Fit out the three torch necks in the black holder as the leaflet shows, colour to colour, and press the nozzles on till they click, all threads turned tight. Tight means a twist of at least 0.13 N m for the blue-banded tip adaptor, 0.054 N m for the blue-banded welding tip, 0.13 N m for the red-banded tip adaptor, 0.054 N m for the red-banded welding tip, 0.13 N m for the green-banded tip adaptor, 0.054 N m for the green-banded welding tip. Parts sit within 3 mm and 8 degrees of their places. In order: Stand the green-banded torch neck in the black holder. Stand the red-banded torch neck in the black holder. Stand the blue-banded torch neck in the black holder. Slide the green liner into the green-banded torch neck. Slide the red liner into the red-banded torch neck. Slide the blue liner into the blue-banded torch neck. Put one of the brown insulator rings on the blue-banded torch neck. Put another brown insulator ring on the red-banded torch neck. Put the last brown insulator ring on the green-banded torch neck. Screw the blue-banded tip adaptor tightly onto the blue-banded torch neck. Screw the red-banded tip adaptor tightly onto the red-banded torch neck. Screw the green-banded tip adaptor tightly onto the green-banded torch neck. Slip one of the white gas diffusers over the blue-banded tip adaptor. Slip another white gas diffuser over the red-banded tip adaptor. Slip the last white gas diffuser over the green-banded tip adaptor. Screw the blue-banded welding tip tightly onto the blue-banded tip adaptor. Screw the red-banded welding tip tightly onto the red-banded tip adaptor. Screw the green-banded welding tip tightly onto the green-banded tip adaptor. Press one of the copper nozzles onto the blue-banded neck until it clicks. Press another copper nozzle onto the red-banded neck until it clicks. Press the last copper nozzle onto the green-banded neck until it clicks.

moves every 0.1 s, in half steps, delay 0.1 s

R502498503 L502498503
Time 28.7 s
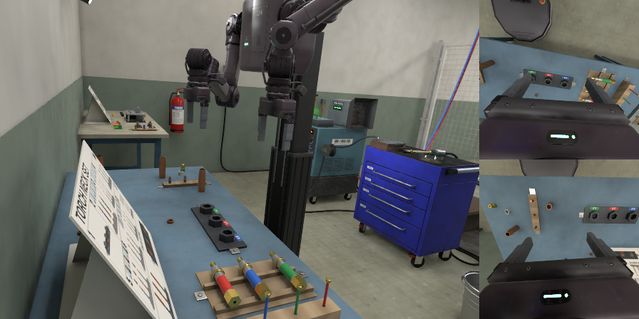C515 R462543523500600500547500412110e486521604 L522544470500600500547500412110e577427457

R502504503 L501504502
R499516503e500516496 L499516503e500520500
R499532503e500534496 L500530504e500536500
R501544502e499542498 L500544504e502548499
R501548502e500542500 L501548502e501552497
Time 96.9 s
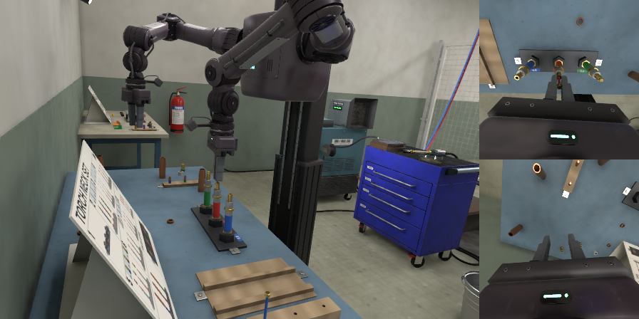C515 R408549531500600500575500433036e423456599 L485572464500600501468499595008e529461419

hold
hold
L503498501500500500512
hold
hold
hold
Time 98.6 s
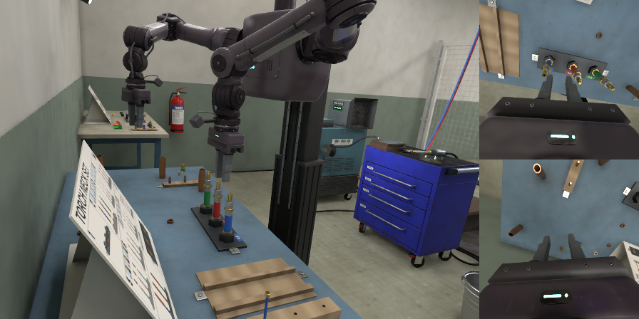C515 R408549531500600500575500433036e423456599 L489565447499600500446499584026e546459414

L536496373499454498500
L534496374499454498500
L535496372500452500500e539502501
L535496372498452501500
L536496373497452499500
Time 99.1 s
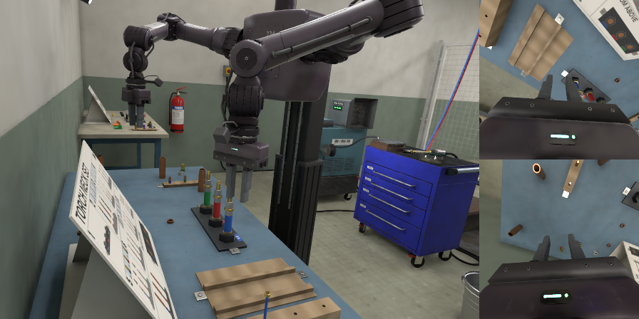C515 R408549531500600500575500433036e423456599 L499565411500600501414499552026e565461412

L537498375499452498500
L534498374500452500500
L532500378498454501500
L530504386497458499500
L525514406499464498500
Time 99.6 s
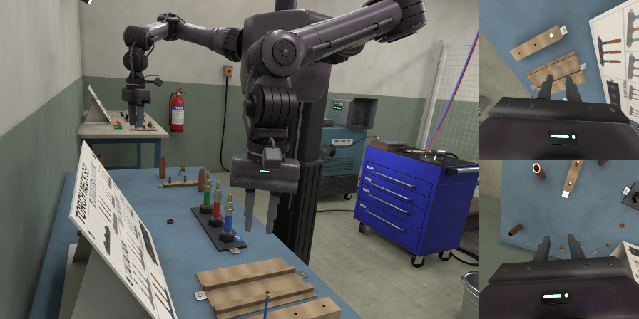C515 R408549531500600500575500433036e423456599 L508564375499600501400499508026e566464412

L519522429497470499500
L510526460497480499500
L504522488498488501500
L502512499
hold
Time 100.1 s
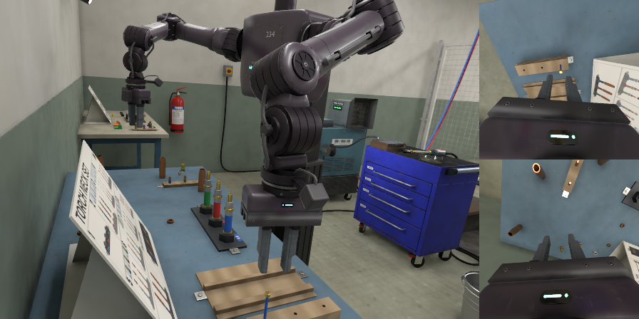C515 R408549531500600500575500433036e423456599 L512571358500600500401500483026e556470412

L500498504499500498500
hold
hold
hold
hold
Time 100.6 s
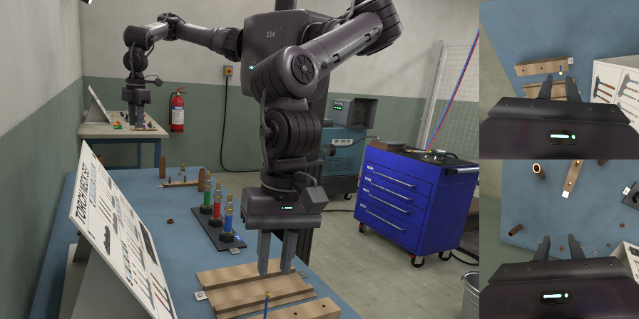C515 R408549531500600500575500433036e423456599 L512571358500600500402500482026e555470412

hold
hold
L500496504
hold
L500496504
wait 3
L500516504
L496534505
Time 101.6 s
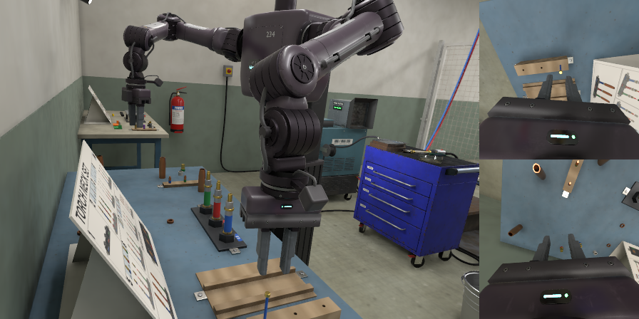C515 R408549531500600500575500433036e423456599 L512571358500600500402500483026e556470412

L496540505
L498538504501500502500
L499530503
L500518504500500500474
L500506504
